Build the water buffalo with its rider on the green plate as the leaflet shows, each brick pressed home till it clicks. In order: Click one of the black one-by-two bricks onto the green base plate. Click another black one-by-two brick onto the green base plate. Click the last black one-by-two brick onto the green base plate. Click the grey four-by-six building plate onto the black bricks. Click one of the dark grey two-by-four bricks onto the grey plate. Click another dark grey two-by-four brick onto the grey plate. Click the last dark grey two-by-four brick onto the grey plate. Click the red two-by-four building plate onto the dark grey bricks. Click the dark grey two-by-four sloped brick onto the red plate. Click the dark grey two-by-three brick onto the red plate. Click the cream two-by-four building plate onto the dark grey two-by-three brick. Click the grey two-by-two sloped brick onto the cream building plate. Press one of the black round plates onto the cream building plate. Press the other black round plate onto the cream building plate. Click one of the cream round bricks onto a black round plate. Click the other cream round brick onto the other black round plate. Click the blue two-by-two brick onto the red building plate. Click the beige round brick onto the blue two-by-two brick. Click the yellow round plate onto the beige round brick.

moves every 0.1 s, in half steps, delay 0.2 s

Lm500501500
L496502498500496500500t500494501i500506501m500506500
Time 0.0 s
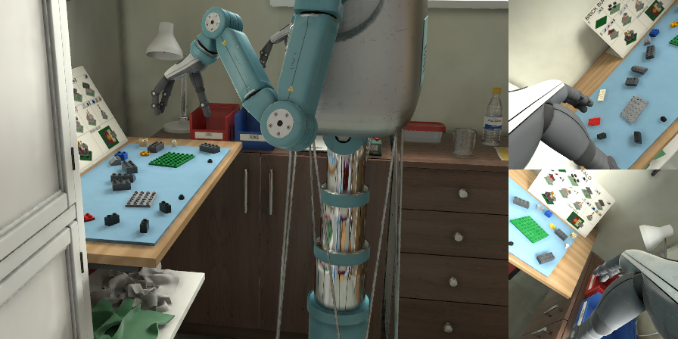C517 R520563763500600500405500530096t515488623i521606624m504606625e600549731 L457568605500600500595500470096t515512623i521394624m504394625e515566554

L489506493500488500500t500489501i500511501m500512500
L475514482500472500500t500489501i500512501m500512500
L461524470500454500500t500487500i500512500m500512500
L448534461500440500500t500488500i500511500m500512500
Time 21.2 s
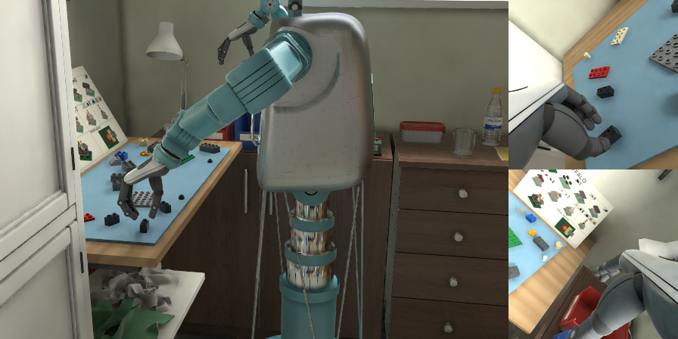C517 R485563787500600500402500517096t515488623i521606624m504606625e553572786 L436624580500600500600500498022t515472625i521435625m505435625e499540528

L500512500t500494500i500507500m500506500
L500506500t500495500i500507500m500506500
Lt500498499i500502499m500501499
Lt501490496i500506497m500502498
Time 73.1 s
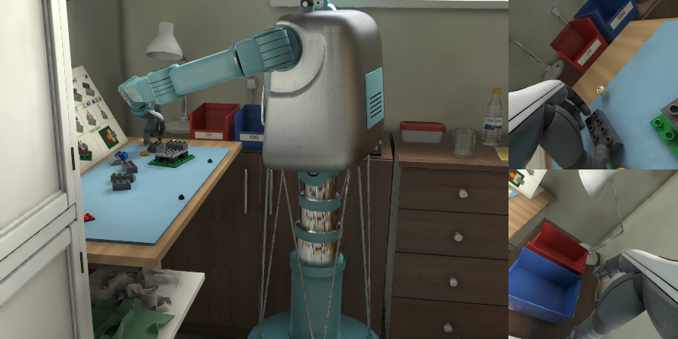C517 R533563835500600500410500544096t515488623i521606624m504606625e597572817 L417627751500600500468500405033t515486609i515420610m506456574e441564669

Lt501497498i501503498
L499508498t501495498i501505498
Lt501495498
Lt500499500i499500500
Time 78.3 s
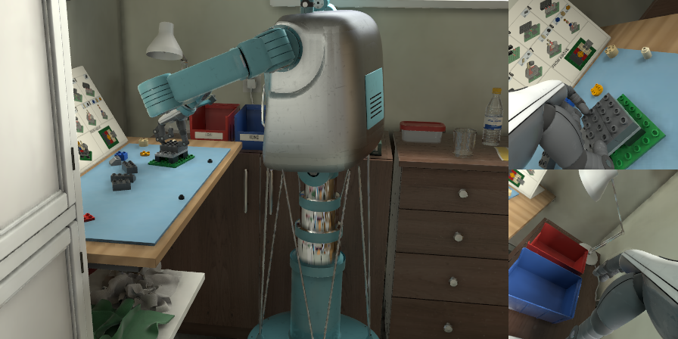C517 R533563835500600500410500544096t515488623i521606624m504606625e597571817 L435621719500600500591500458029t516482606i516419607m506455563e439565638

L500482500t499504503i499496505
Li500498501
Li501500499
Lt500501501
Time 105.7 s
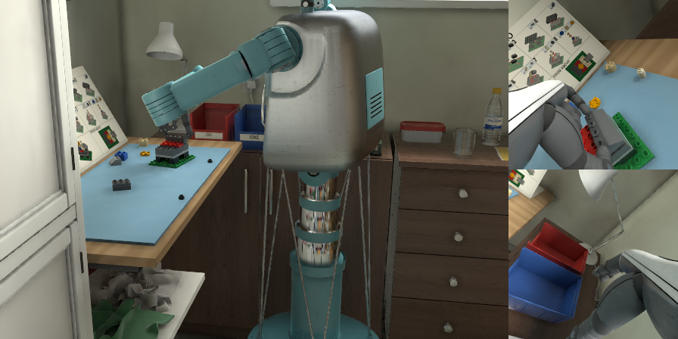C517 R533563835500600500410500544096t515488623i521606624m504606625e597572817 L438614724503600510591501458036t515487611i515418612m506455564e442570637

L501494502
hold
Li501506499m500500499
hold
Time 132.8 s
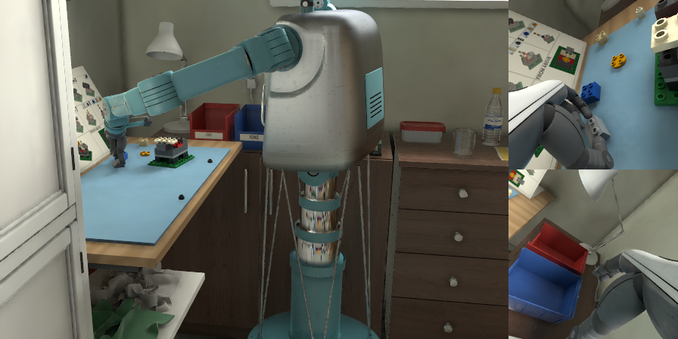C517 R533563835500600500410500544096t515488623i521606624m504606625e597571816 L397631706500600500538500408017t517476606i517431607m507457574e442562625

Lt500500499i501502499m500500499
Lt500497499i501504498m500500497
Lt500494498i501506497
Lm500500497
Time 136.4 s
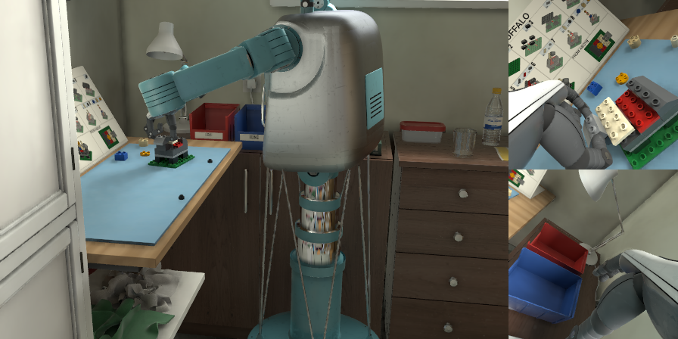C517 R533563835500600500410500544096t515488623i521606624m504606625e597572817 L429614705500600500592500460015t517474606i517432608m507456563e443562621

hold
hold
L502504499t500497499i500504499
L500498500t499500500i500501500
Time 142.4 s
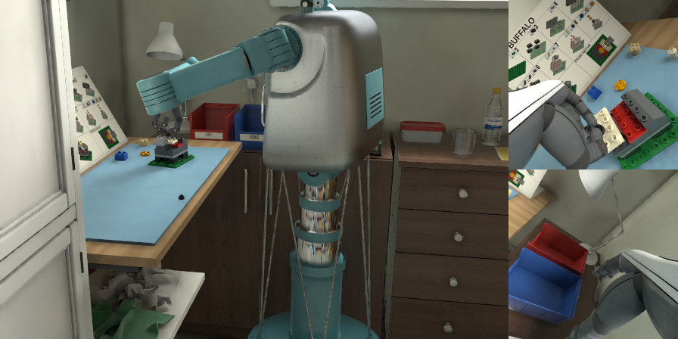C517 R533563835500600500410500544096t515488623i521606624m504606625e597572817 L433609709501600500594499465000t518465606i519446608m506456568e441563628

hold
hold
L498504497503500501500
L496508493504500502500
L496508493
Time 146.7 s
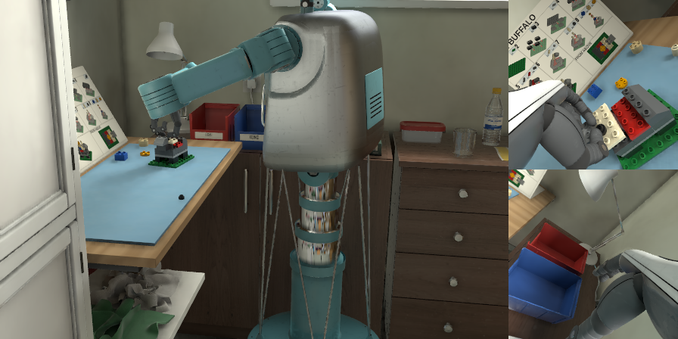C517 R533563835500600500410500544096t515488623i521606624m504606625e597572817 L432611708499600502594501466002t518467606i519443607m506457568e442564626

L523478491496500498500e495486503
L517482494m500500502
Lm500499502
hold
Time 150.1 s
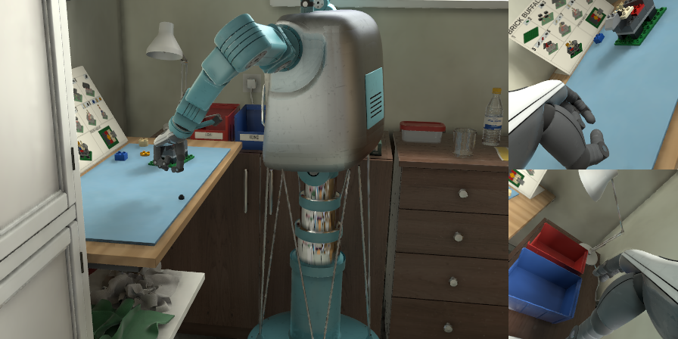C517 R533563835500600500410500544096t515488623i521606624m504606625e597572816 L445621638499600500579501438005t518467606i518438608m507457574e496527576

L514518489
L507512496
L502506499
L502502499
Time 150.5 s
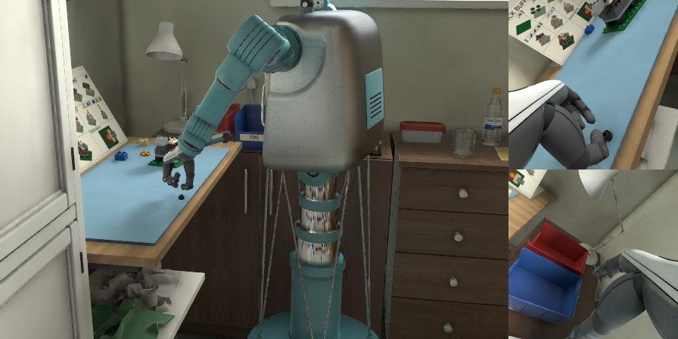C517 R533563835500600500410500544096t515488623i521606624m504606625e597572817 L450627633499600500577500437005t518467606i518438608m507457574e499528576

hold
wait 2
L502508499
L503516498502500499500
L502520499
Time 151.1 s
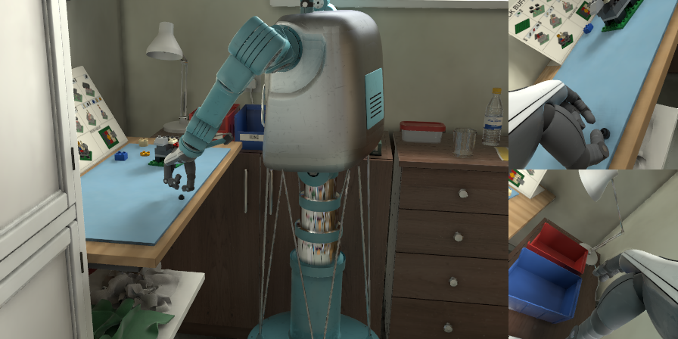C517 R533563835500600500410500544096t515488623i521606624m504606625e597572817 L450628632500600500578500437005t518467606i518438608m507457574e499529575

L500518500
hold
L500504500
hold
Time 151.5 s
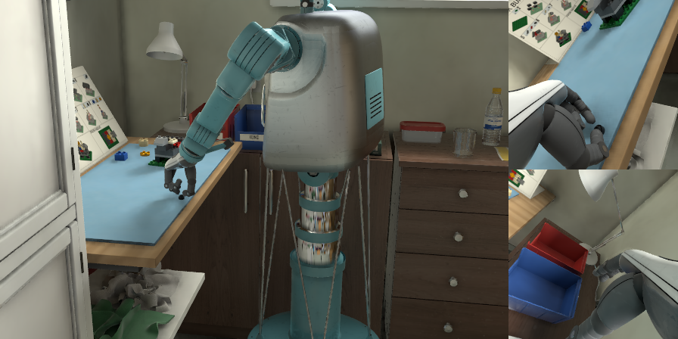C517 R533563835500600500410500544096t515488623i521606624m504606625e597572817 L451631632500600500578500437005t518467606i518438608m507457574e498532575

Lt500496500i501506499
hold
Lt500496500
Li500505500
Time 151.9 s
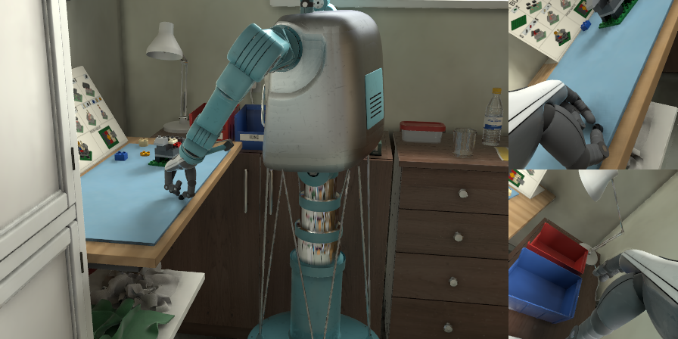C517 R533563835500600500410500544096t515488623i521606624m504606625e597572817 L451632632500600500578500437002t518466606i518441608m507457574e498532575

Lt500503500i499500500
Lt500501499i500502499m500500498
Lm500500497
L499502498t500498499i500502499m500500497
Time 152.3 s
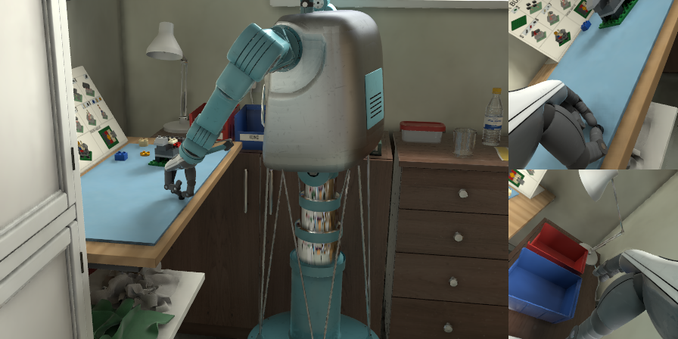C517 R533563835500600500410500544096t515488623i521606624m504606625e597572817 L451632632500600500578500437000t518465606i519444608m507457574e498532575

L500504500m500500497
Lm500500497
L500502500
Lm500500498
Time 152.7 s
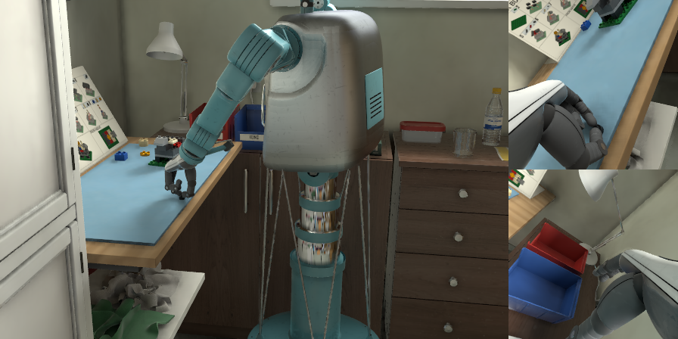C517 R533563835500600500410500544096t515488623i521606624m504606625e597572817 L451632632500600500578500437000t517465606i519445607m507457570e499532575

hold
L500496500
L500482500
L485462514
L461442540500496500500
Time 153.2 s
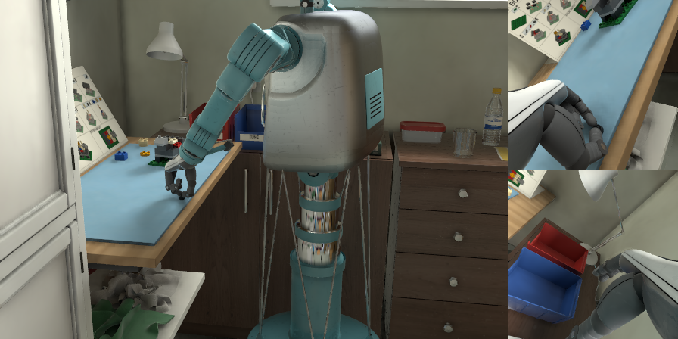C517 R533563835500600500410500544096t515488623i521606624m504606625e597572817 L451631632500600500578500437000t517465606i519445607m507457568e499531575

L447432570500494500500
L445430590500492500500
L449434601500488500500i500502499
L454442608500488500500
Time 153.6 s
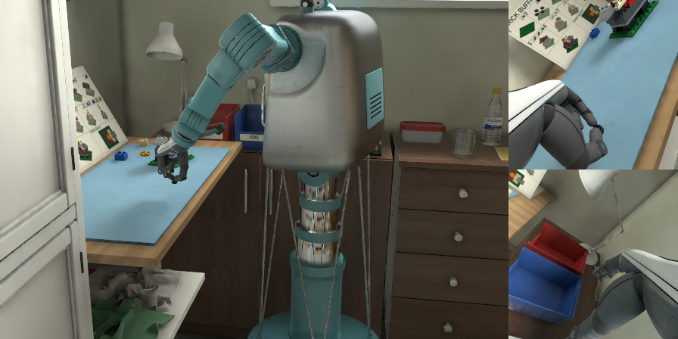C517 R533563835500600500410500544096t515488623i521606624m504606625e597572817 L443619642500600500579500439000t517465606i519445607m507457568e490528578

L455450614501486502500
L457458618499486503500
L461466620498484501500
L465474622500484500500e383568604
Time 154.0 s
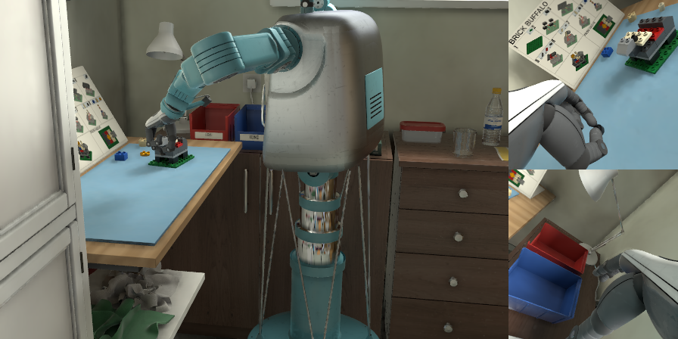C517 R533563835500600500410500544096t515488623i521606624m504606625e597572817 L433607666501600501585500447000t517465606i519445607m507457568e469542586

L469482626501484502500e392556627
L475490628499482503500e406548637
L488504622498482501500e427546638
L502522607500484500500e453542623
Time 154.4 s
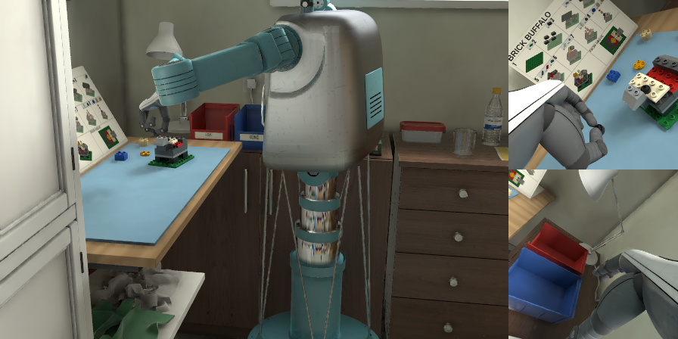C517 R533563835500600500410500544096t515488623i521606624m504606625e597571817 L426602692500600500591500457000t517465606i519445607m507457568e447555611

L514532576501490502500
L519534535501494502500
L517524508
L511514498
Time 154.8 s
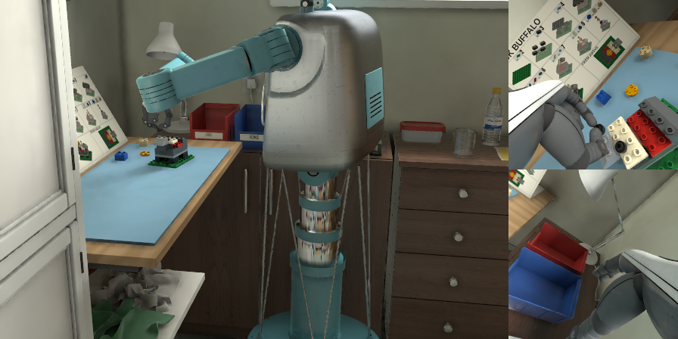C517 R533564836500600500410500544096t515488623i521606624m504606625e597571817 L427607711500600500594500467000t517465606i519446607m507457568e440563630

L506508499
hold
hold
hold
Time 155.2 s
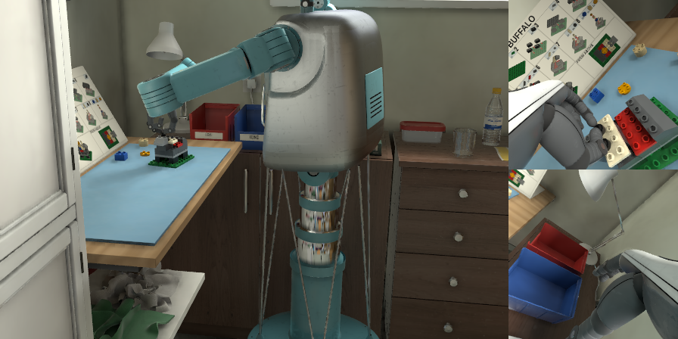C517 R533563835500600500410500544096t515488623i521606624m504606625e597571817 L429610711500600500595500468000t517465606i519446607m507457568e441564630

L497504495503500501500
L493508493
L496510493503502501500
L500510496
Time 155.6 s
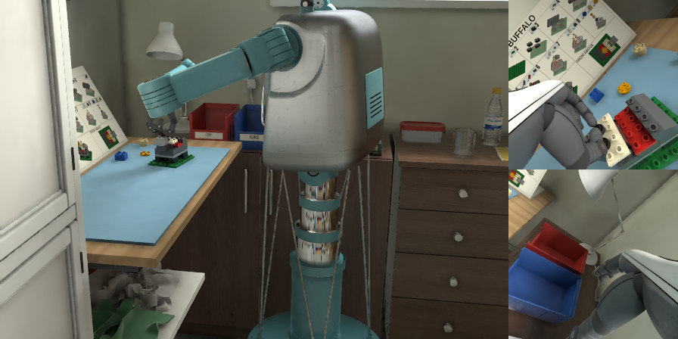C517 R533563835500600500410500544096t515488623i521606624m504606625e597572817 L428610710500600501595501468000t517465606i519446607m507457568e441564628

L501506497
L502504496
L502506499
hold
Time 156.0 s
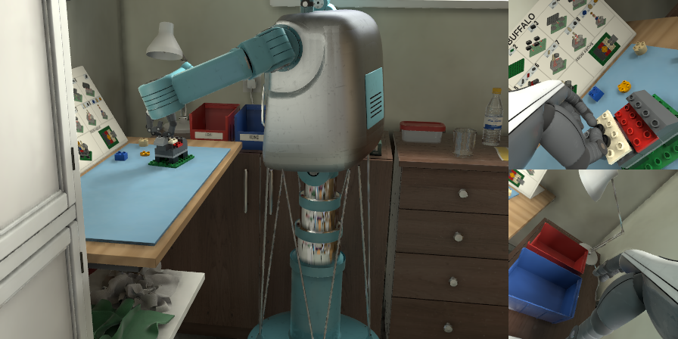C517 R533563835500600500410500544096t515488623i521606624m504606625e597572817 L428612710500600502594501467000t517465606i519446607m507457568e442565627

L498500501
L498496501i500501500
Lt500499500
Lt500501500i500499500
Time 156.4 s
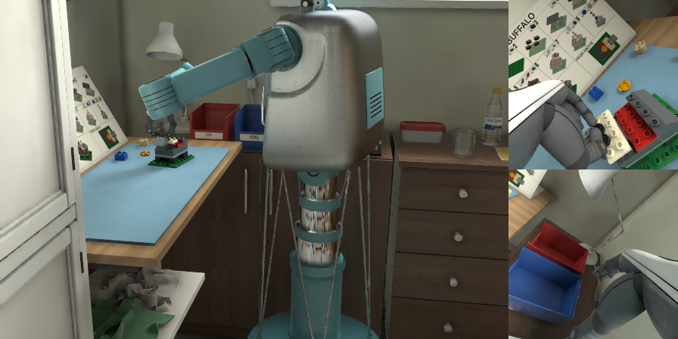C517 R533563835500600500410500544096t515488623i521606624m504606625e597572816 L428612710500600502594501467000t517465606i519446607m507457568e442565627

Lt500502500i500498500
Lt500503500i500497500
Li499495500m500500502
Lt500501500
Li499497500m500500505
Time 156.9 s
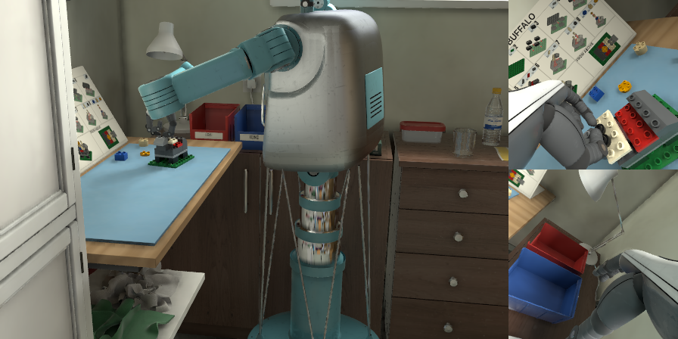C517 R533563835500600500410500544096t515488623i521606624m504606625e597571817 L428611710500600502594501467002t517467606i519443607m507457568e442564627

L500498500m500501503
L500490500m500500502
L502482499m499499502
L513484494497500499500
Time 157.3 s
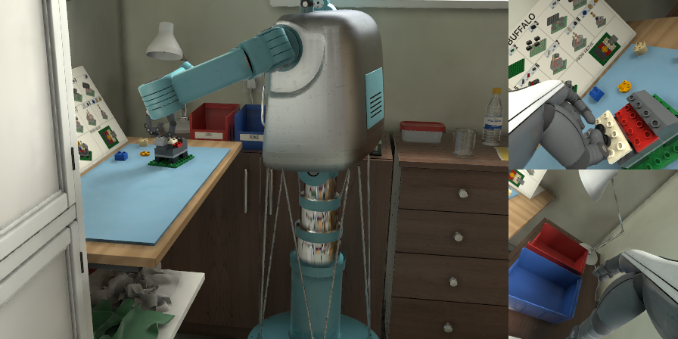C517 R533563835500600500410500544096t515488623i521606624m504606625e597571817 L428611710500600502594501467004t517467606i518440607m507457573e442564627

L523490491496498500500
L518496496
hold
hold
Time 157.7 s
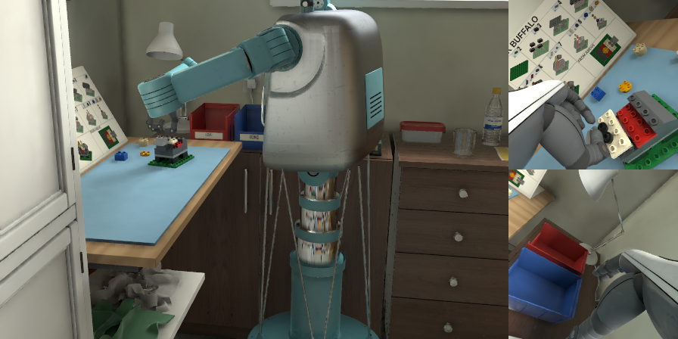C517 R533563835500600500410500544096t515488623i521606624m504606625e597571817 L431608708499600501595501467004t517467606i518439608m506456574e442564628

hold
L500510500499502498500
L500518500
L499518498
L499516498
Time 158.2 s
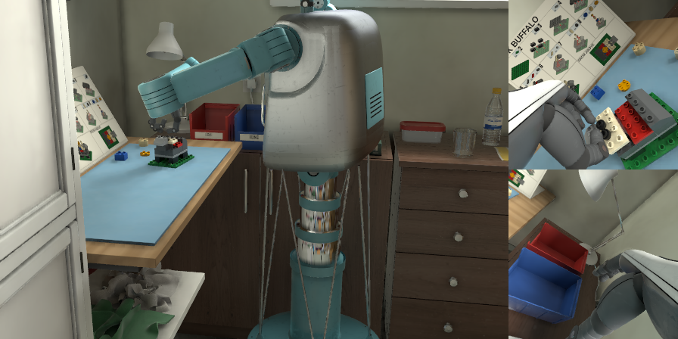C517 R533563835500600500410500544096t515488623i521606624m504606625e597571817 L431609709500600500594500467004t517467606i518439608m506456574e442565628

L499516498t500500501
L501520497i500499501
L503516498
L503516498
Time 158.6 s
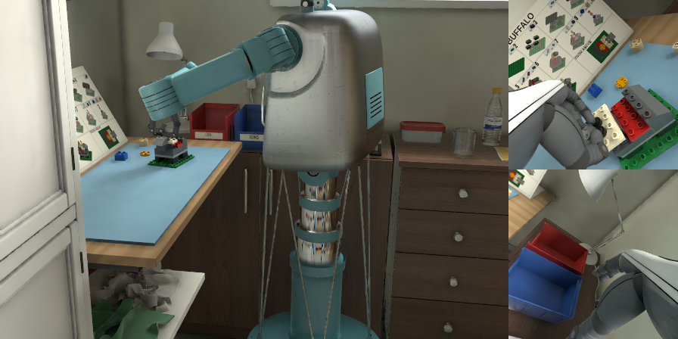C517 R533563835500600500410500544096t515488623i521606624m504606625e597571816 L431612708499600500594501467004t517467606i518440606m506456574e442565627

Li499499503
hold
L502512499
L502502499i499498504e495492503
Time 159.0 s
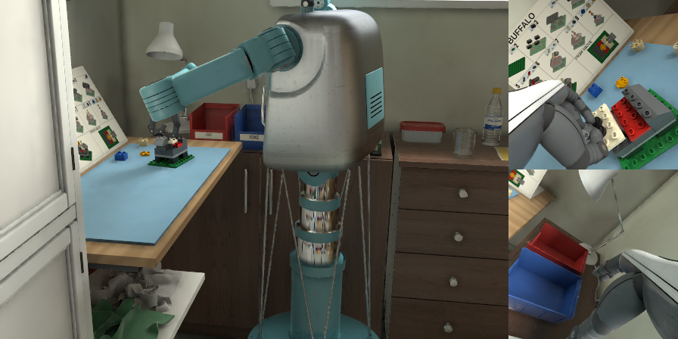C517 R533563835500600500410500544096t515488623i521606624m504606625e597572816 L431612708499600501594501467003t518467605i518440606m506456574e443566627

L501488502
L501480502
L498478501i500499500
L500486500i500501498
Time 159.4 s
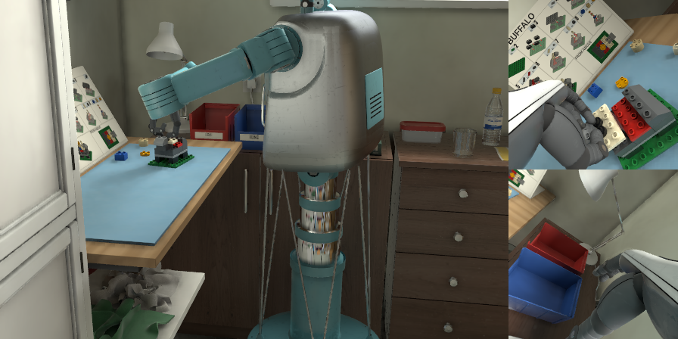C517 R533563835500600500410500544096t515488623i521606624m504606625e597572817 L431610708500600500594500467005t517467607i518438610m506456574e441564627

hold
hold
hold
hold
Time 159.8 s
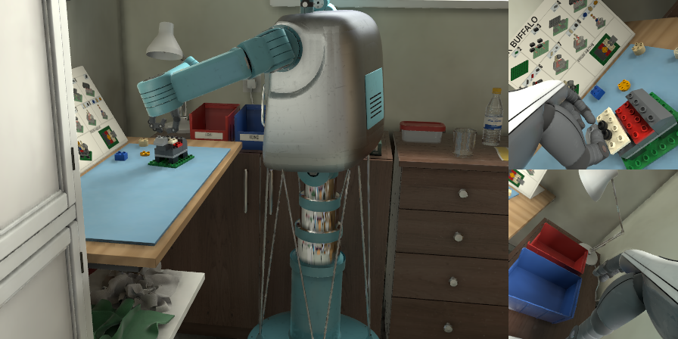C517 R533563835500600500410500544096t515488623i521606624m504606625e597572817 L431608708500600500594500467005t517467607i518439608m506456574e441563628

L500510500
L500518500
L500520500
L502518499
L502518499
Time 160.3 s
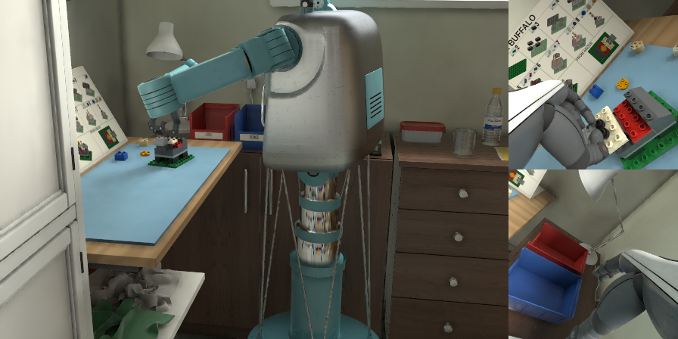C517 R533563835500600500410500544096t515488623i521606624m504606625e597572817 L431611709500600500594500467005t517467607i518439608m506456574e442564628

L502520496
hold
L503518498
hold
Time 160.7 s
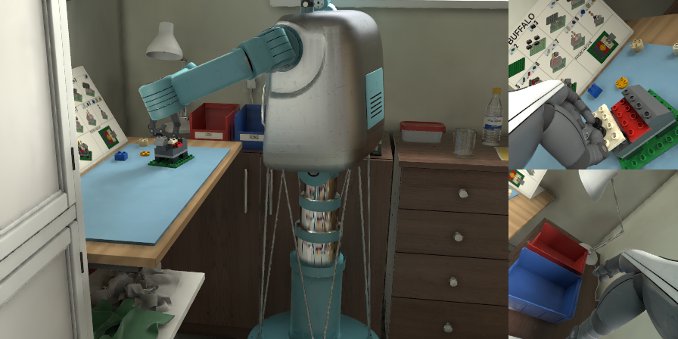C517 R533563835500600500410500544096t515488623i521606624m504606625e597572817 L431612708499600501594501467005t517468607i518440606m506456574e442565627

Lt500498499
L503514498i499499503
L502500499i499498504
L503486501t501498499
L501480502t501498499
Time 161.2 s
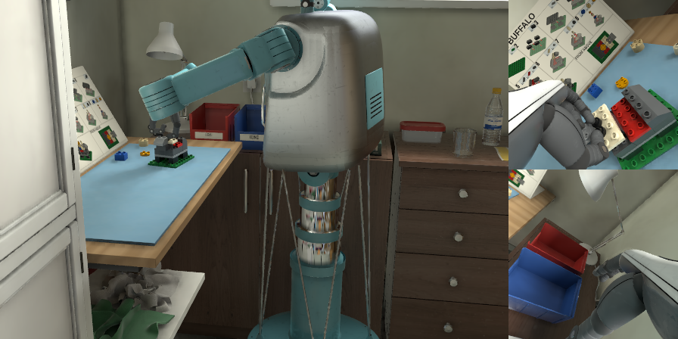C517 R533563835500600500410500544096t515488623i521606624m504606625e597572817 L431612708499600501594501467005t517468607i518439607m506456574e442565627

L498478501t501500500
L500486500t500501500i500501498
L500492500
hold
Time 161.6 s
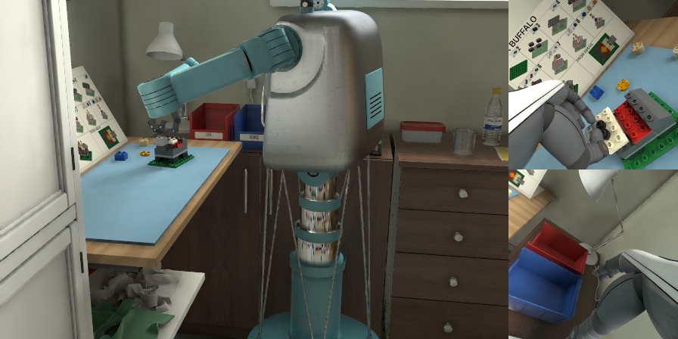C517 R533563835500600500410500544096t515488623i521606624m504606625e597572817 L431608709500600500594500467004t518466606i518438609m506456574e441564628

L500500500
hold
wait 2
L499510498
L499518498500498500500
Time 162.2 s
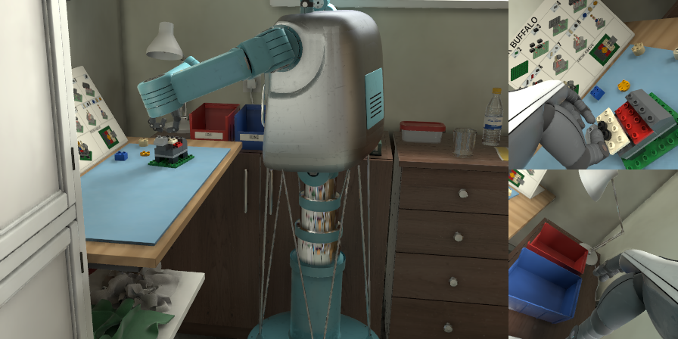C517 R533563835500600500410500544096t515488623i521606624m504606625e597572817 L431608709500600500594500467004t518467606i518439608m506456574e441564628

L499520498
L500518500
L502520499e503502498
L503522498e502502496
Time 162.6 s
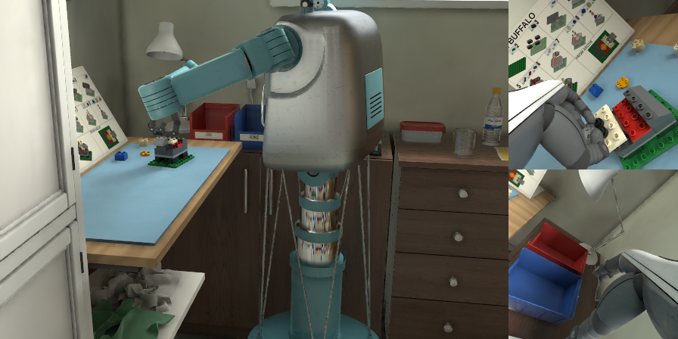C517 R533563835500600500410500544096t515488623i521606624m504606625e597572817 L431612708500600500595500468004t518467606i518439608m506456574e442565627

hold
Lt500500501i500500502
L503518498t500500502i500500503
hold
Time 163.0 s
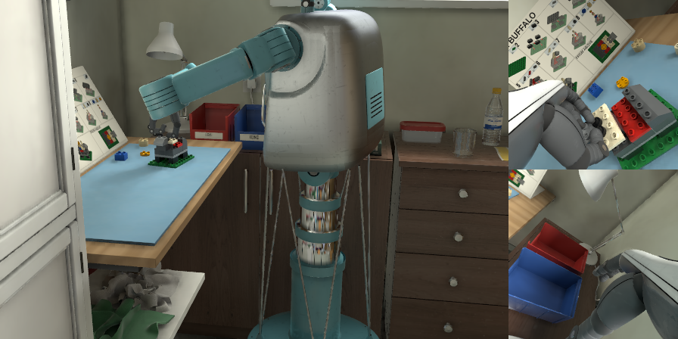C517 R533563835500600500410500544096t515488623i521606624m504606625e597572816 L431612708499600501595501468004t518467605i518439606m506456574e442565627

L503516498i499499504
L502502499t499501503
L503488501
L501480502i499499503
L500478500t500500499
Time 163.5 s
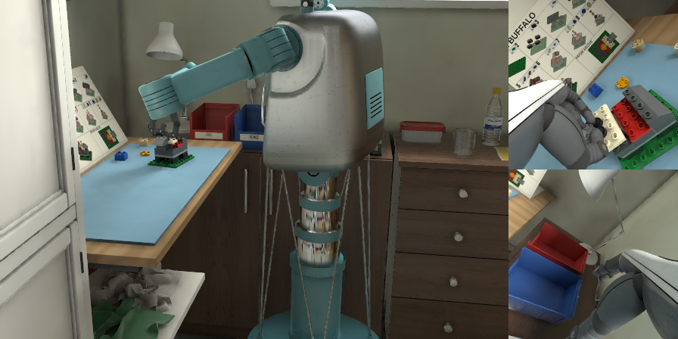C517 R533564836500600500410500544096t515488623i521606624m504606625e597572817 L431611708500600500595500468004t517467608i518439609m506456574e442564627

L500486500i500501498
hold
hold
hold
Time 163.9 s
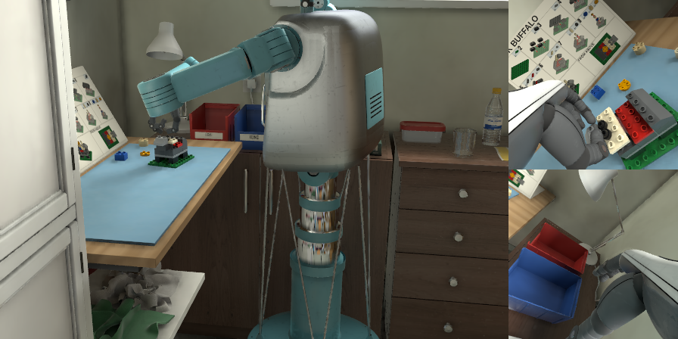C517 R533563835500600500410500544096t515488623i521606624m504606625e597571817 L431608708500600500595500467004t517467607i518439608m506456574e441563628

hold
L500508500
L500518500500502500500
L502520499
L502518499
L502520499
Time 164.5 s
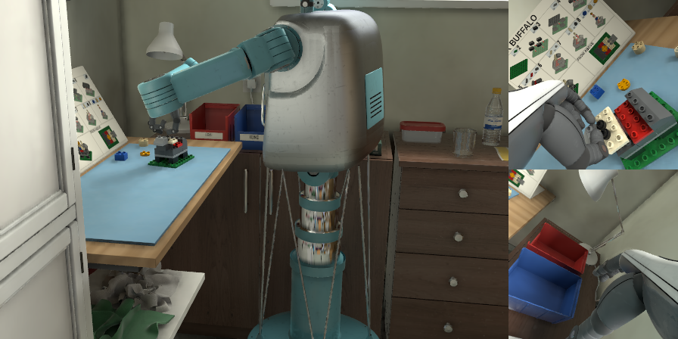C517 R533563835500600500410500544096t515488623i521606624m504606625e597572817 L431610708500600500594500467004t517467607i518439608m506456574e442564627

L502522499
L502522496i500499501
hold
hold
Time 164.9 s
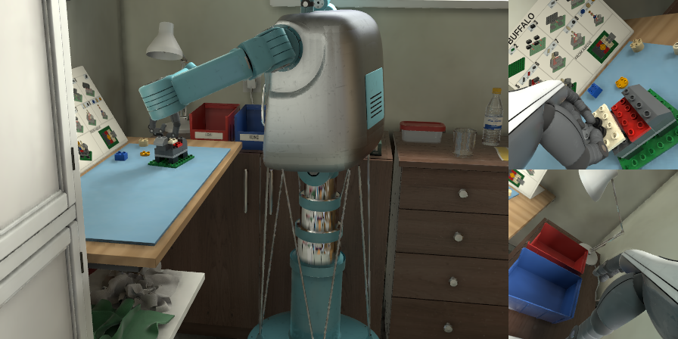C517 R533563835500600500410500544096t515488623i521606624m504606625e597572816 L431612708499600501594501467003t517466605i518440606m506456574e442565627

L505520497i499499503
L503518498
L503502501t501502503i499498504
L501486502
L501478502
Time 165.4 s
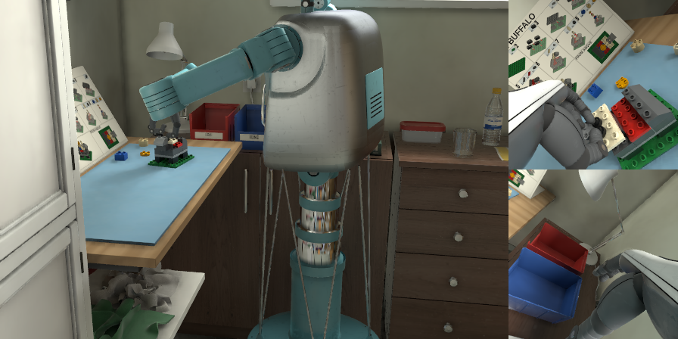C517 R533563835500600500410500544096t515488623i521606624m504606625e597572817 L431612708499600501594501467003t517466606i518440607m506456574e442565627

L500476500t500500499
L500484500i500501499
Li500501498
hold
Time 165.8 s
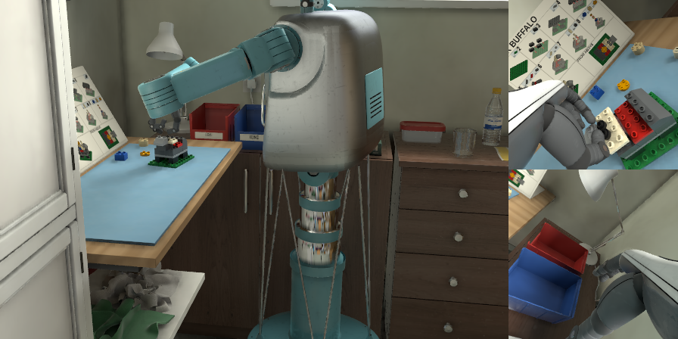C517 R533563835500600500410500544096t515488623i521606624m504606625e597571817 L431608708500600500594500467005t518468607i518438610m506456574e441564628

hold
hold
L500502516t500503500i500497500e493498516
L500506535t499504500i499496500e490502537
L498510567e488512568
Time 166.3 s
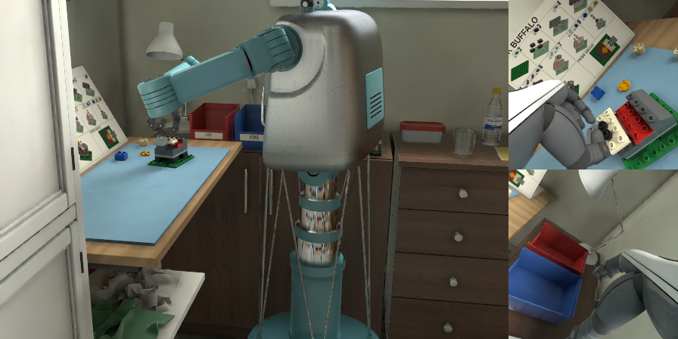C517 R533563835500600500410500544096t515488623i521606624m504606625e597572817 L431608710500600500594500467006t518468606i518438608m506456574e441564629

L498516593i500498500e490518595
L497524617e497520617
L497528629e506520625
L497534633501500502500e517518628
